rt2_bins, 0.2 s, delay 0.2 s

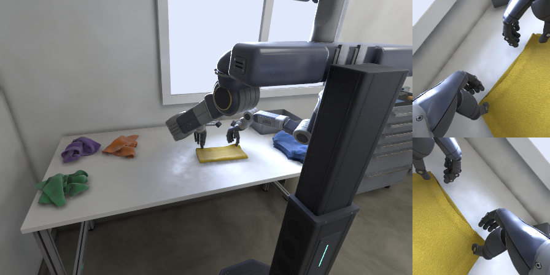R 607 -100 840, -7 -1 -100, 97 24 -7, 45, tips 15 18 124, 21 78 125, 4 78 125, -12 79 122, -27 81 109. L 629 91 842, -6 3 -100, -90 43 7, 32, tips 16 -27 123, 21 -72 124, 4 -76 125, -13 -79 122, -27 -81 109. Base. Camera -453 514 1491, 82 -34 -46, -36 -93 4

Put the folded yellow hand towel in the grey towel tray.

0 128 128 124 128 128 126 128 128 128 128 128 128 128 128 128 128 128 128 128 128 128 128 128 128 124 128 128 128 127 128 128 128 128 128 128 128 128 128 128 128 128 128 128 128 128 128 128
